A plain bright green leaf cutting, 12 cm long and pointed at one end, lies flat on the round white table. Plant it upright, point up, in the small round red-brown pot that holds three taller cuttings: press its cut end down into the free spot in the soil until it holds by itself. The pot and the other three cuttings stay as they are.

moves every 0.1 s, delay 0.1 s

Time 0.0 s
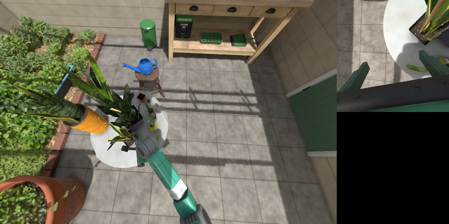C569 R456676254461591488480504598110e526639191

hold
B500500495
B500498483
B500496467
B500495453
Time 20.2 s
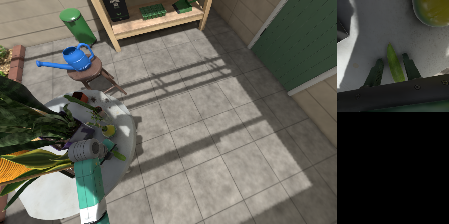C569 R423669256499600498552502586043e447627175

R500501500500500500497e495496497
Re496497497
R500502500500500500497
hold
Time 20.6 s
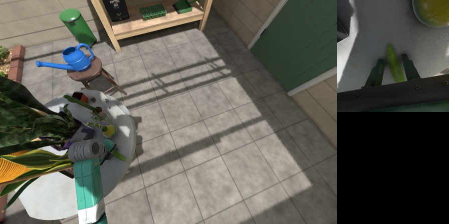C569 R423669256499600499552502586036e445626174

R500501500500500500497
hold
R500501499500500500497
hold
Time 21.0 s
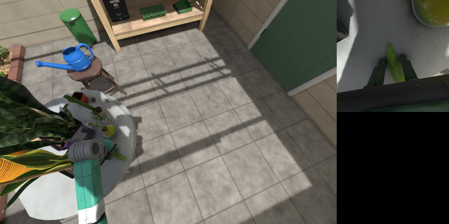C569 R423669256499600499552501586034e445626174

R500501499500500500497
hold
R500501500500500501497
hold
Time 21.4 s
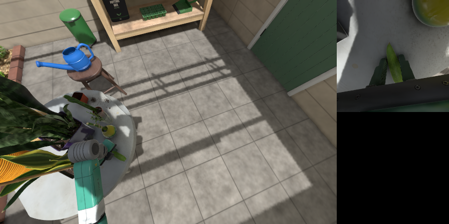C569 R423669256499600499552501586028e445626174

R500501499500500500497
hold
R499501499499500500497
hold
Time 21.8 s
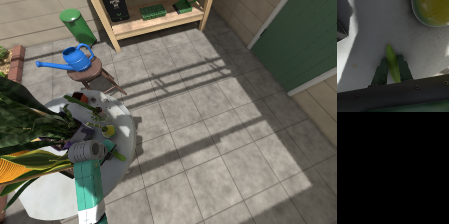C569 R423669256499600499552501586023e446626174

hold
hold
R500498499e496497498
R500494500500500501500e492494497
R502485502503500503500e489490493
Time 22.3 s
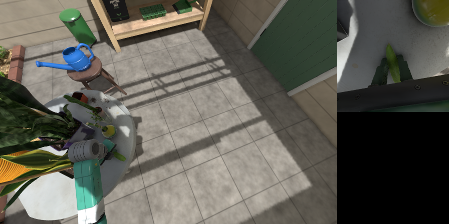C569 R423668256499600499552502585022e444626174

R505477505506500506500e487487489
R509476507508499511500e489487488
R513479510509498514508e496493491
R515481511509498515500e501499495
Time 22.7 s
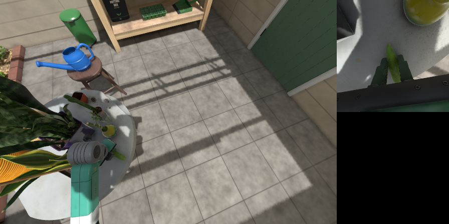C569 R425660258489599506551501586023e440621170

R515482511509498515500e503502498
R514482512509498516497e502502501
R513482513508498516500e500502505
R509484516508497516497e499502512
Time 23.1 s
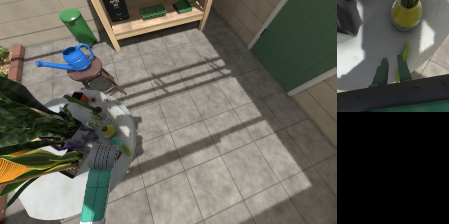C569 R432652262467593518548500587018e440621169

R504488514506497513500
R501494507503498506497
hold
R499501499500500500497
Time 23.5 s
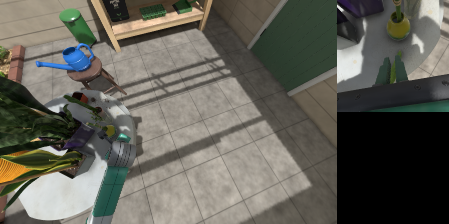C569 R434647267451584524545501589012e440622173

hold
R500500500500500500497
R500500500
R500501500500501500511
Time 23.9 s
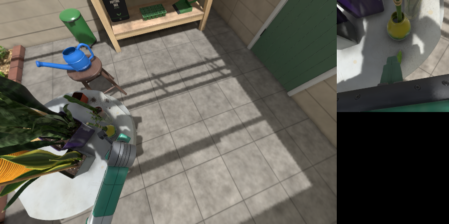C569 R434647267451584524545500589000e440622173

R501503499499505499500
R503505498499509498519
R504508496499512498500
R505510496498514497519
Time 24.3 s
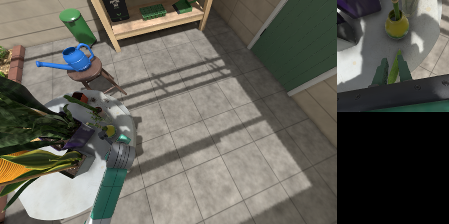C569 R434649267454585527551501586030e439620170

R505510496498515497500
R504509496498515497511
R504508496499513498500
R503506497499510498506
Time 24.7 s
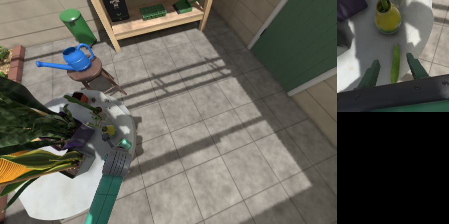C569 R436653265463587533568501573060e436615163

R503504498499507498500
R502503499499505499500
hold
hold
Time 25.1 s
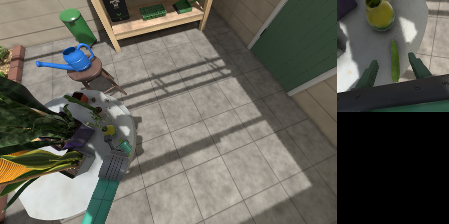C569 R438655264469588535576501565066e435612160

hold
R501502499504501502497
R502504497507502505493
R505506493510502508500e520505473
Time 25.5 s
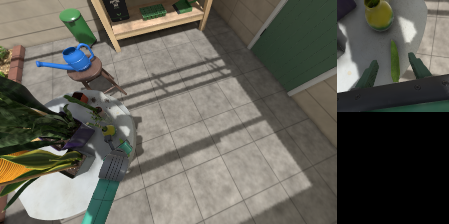C569 R438655264468587538577500564065e435612158

R505507493512503509496e530509467
R507507493513503510500e529505466
R506507493514503511496
R506507493514504511500
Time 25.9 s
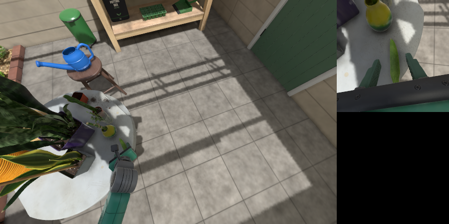C569 R440658262460575552579500561055e445614146

R506508493513504510500
R505511495509503506500
R502514499505502503497
R499513502
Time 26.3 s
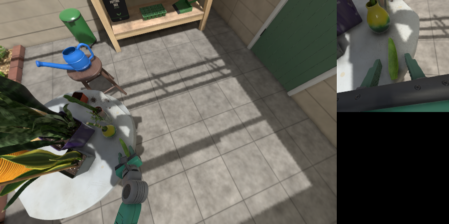C569 R442662259454559566582500557051e453613136

R498511501
R499506500
hold
hold
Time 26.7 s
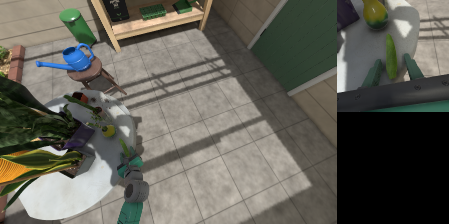C569 R442666259454558567582500557048e455614136

R500500501500500500460
R500500500500500500460
R500500500500500500460
R500500500500500500473
hold
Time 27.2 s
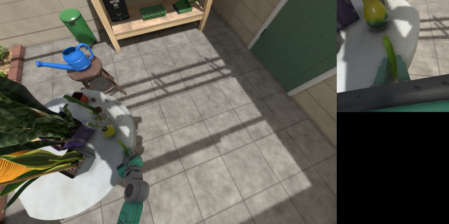C569 R442666259454557568582500557010e455614136

hold
hold
hold
hold
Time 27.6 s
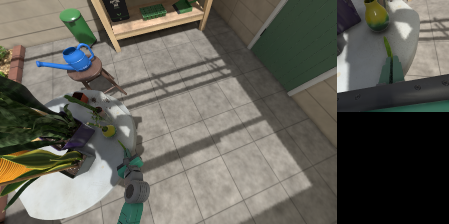C569 R442665259453556568582501557003e455614136

hold
R500501501502498496500
R500496501505496493500
R498494499508494490500
R496494496510493490500
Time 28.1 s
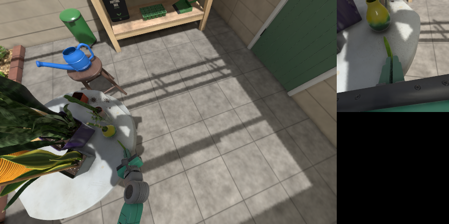C569 R442664259454556568581495559003e456614135

R494496493511492490500
R494498493511492489500
R493500493511492489500
R492500493511493489500
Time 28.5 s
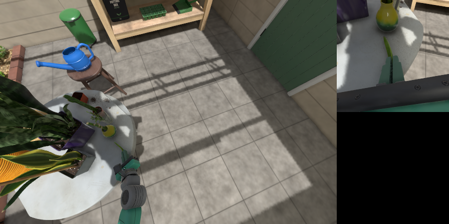C569 R440662257454553571573477565003e463614130

R493500493511493489500
R493500493511492489500
R494501493511492490500
R494502494511493490500
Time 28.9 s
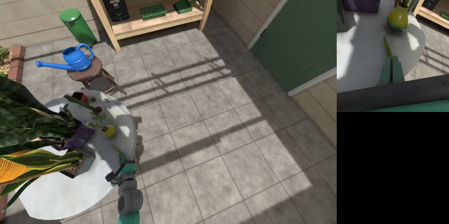C569 R436662254455549575558452566003e472614126

R496504496509494491500
R498507499507495493500
R500507500505496495500
R500507500504497495513
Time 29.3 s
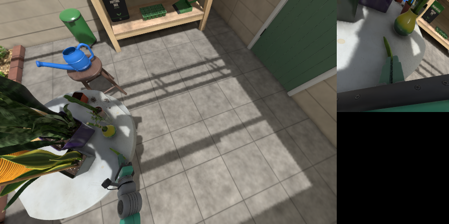C569 R435663252454544577545437563003e481616126

hold
R500505501
hold
hold
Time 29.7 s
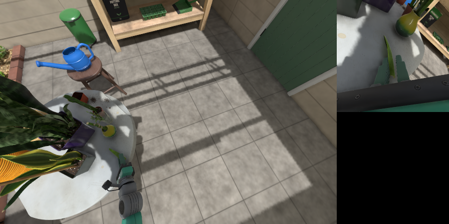C569 R435664252453543577541432562015e485618126

R499501500
R498498497
R496494494
R494490492499500500503
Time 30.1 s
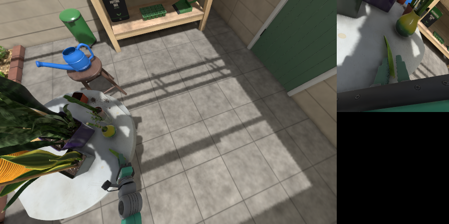C569 R434664252453543577540433562016e483617125

R494489492
R495490493
R496495497497502499500
R497500501492504498506
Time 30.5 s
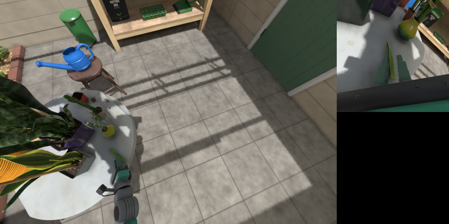C569 R432660249453544577540433563019e481613122

R496502505488505497500e453485505
R496503506486506496505e451485510
R498504506485506495500e453486514
R498503506484507495504e456487517
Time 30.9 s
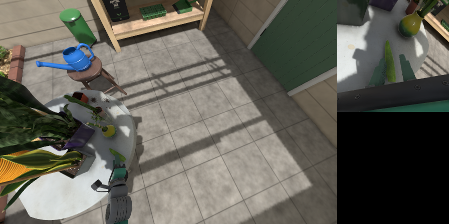C569 R431661250461557572542441569030e463607124

R498503506484507495500e461490519
R497503505484507495505e466493521
R497503505484507495500e470495523
R497503505484506495504e474498525
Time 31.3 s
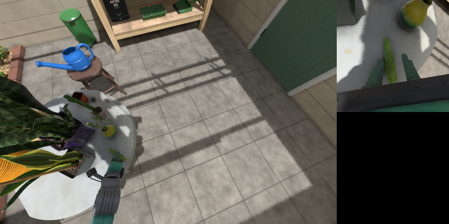C569 R430662252472575560546455577039e447602132

R498503505484506495500e477501526
R498503504484507495505e480504527
R497502504484507495500e483506528
R497502504484507495504e486508530
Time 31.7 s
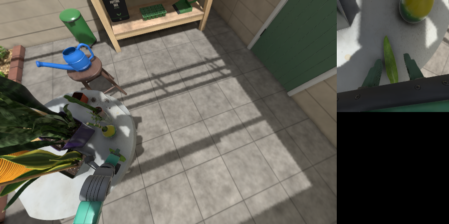C569 R429663254483589543551470581048e437602142

R497502504485506495500e488509531
R497502504484506496505e489510533
R497501504484507496500e490510535
R497501505485507495500e492509534
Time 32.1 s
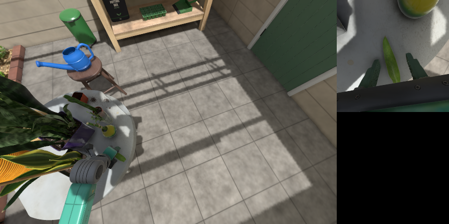C569 R427664255493597523557485581057e432606155

R498501503487505496500e496510530
R498500502489504497504e500510525
R499500501492503498500
R499500501495502498500
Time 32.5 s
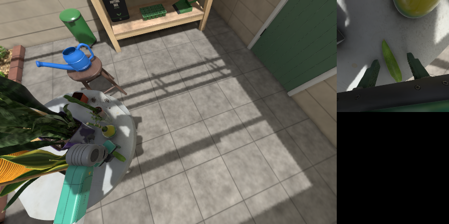C569 R426664257500600505563497577061e430610168

R498500500497501500500
hold
hold
R500501500500500500497
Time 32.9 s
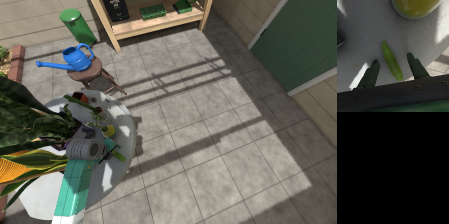C569 R426664257501600499565500576061e429610171

R499502499500499500496
R498504499500497500497
R497505498500496501500
R496505498500497501497
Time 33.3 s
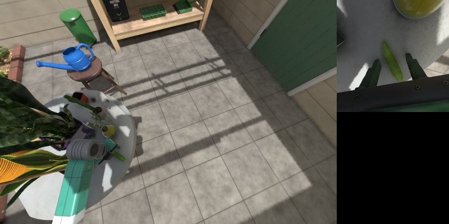C569 R426665257501600499563500577055e429610171

R497505498499497501500
R497505499499496501497
R498504500
R499503500500499500497
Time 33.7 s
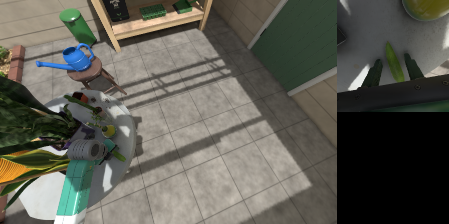C569 R424667256500600498560501580049e430611171

R499503499
R500503500500500500497
R500502500
R500502500
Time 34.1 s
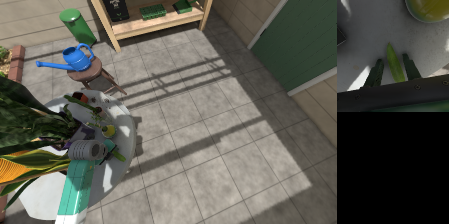C569 R424669256499600498558502581043e430611171

R500500500
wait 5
R500501500
R500502500500500500497
hold
hold
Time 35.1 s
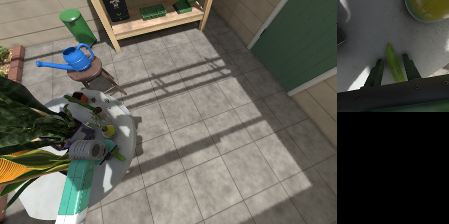C569 R424669256500600499559501581040e430611171

R500502500500499500497
hold
R499502500500500501497
hold
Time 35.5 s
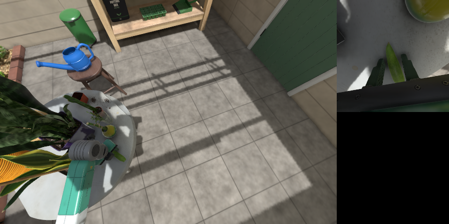C569 R424669256500600499558501581034e430611170

R499502499499500500497
hold
R499502499500500500497
hold
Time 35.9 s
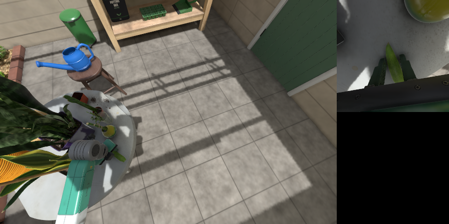C569 R424669256500600499558501581028e430611170

R499502499499500501497
hold
R499502499499500500497
hold
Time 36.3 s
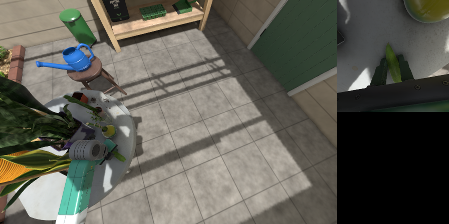C569 R424669256499600499559501581023e430611171

R499502499500499501497
hold
hold
R499502499499500500500
hold
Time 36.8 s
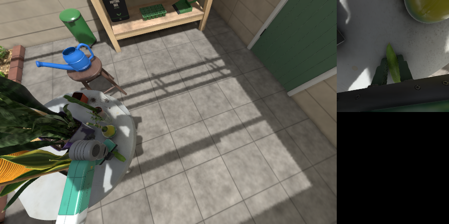C569 R424669256499600499558501581022e430611170

hold
R499499499
R499496499
R500491499
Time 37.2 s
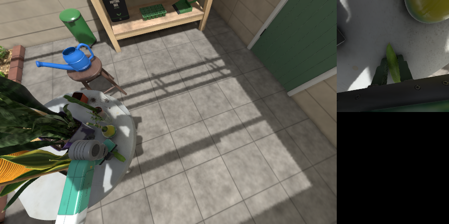C569 R424668256499600499558501581022e430611171

R501488500
R502485501502500502500
R502486502504500504500
R502491501
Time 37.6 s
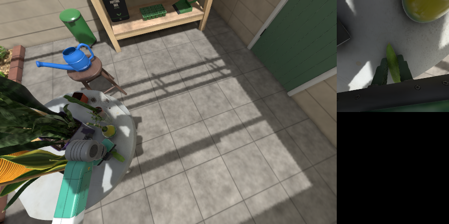C569 R424663257497600501558501581022e429610170

R501497501501500501500
hold
hold
hold
R503497503503499504500
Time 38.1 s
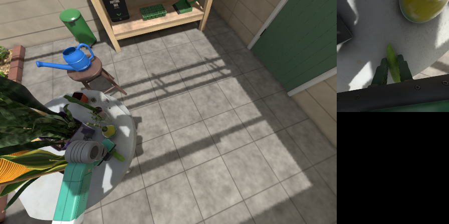C569 R425662257495600502558501581022e429610169

R507492506506499508500
R512488508508498512500
R514486510509497514500
R514484512510496516500
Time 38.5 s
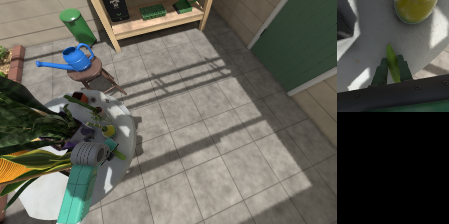C569 R427659259485598509557501582022e430610168

R514483513510497516500
R512484514510496517500
R508484516509495517500e503508515
R504485519508494516500e502509522
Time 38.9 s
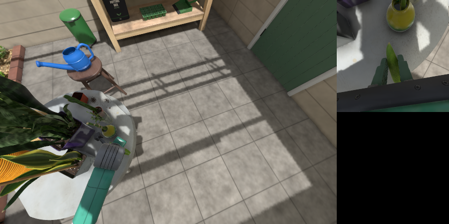C569 R433652264462590522552501586022e431612169

R502486521508493516500
R500486521508492517500
R500485521507492517500
R501485521507493516500
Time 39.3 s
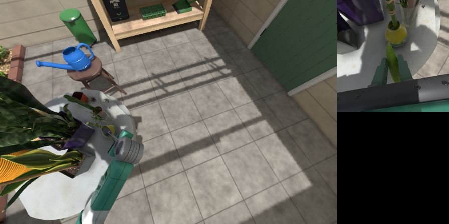C569 R434645272440575527542502591022e432615180

R501485521507492516500
R499487519507491516500
R497489519506490516500e515512529
R495492517505489515500e532526522
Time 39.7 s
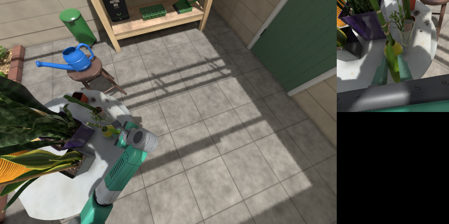C569 R434639281421556525531501595022e433617194

R495494514504488515500e540531518
R494495512504487514500e538525518
R493495513504487514500e533517521
R493495514504487514500e529512523
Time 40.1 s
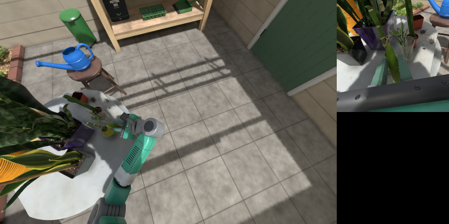C569 R432637287409539515516499599022e447627203

R494495514504488515500e526509524
R494495513505488515500e525506525
R494495513505487514500e524503527
R494495514504487514500e524500529
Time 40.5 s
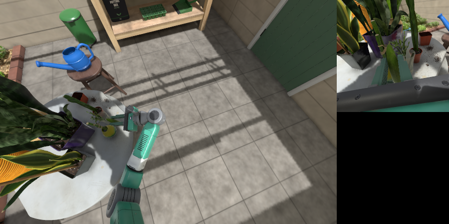C569 R429634293402517496495493600022e459631214

R495495514504488513500e524498529
R496496511503490511500e521496526
R497498508503492509500e517496521
R497498506502494507500e512496516
